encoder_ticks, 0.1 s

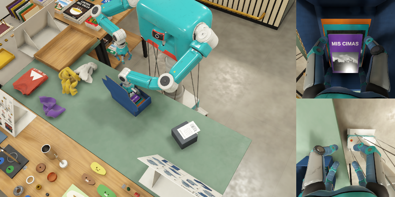R joints 36 58 -60 141 56 -95 -53, 257 -235 136, 3 0 -100, -72 69 -2, 53, tips 0 -33 123, 34 0 123, 0 33 123, -33 0 123. L joints 63 8 -77 72 62 -80 -57, 406 -21 55, 0 0 -100, 69 73 0, 113, tips 0 64 125, 63 0 126, 0 -62 126, -61 0 126. Torso joints 544. Base. Camera 951 882 1501, -35 -45 -82, -71 70 -8
2452,2710,1367,3655,2689,969,1440,53,0,-33,123,34,0,123,0,33,123,-33,0,123,2761,2143,1176,2872,2757,1135,1394,113,0,64,125,63,0,126,0,-62,126,-61,0,126,544,0,0,2048

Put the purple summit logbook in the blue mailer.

2452,2709,1367,3655,2689,969,1440,53,0,-33,123,34,0,123,0,33,123,-33,0,123,2780,2162,1194,2916,2771,1103,1412,111,0,64,125,61,0,126,0,-61,126,-59,0,126,544,0,0,2048
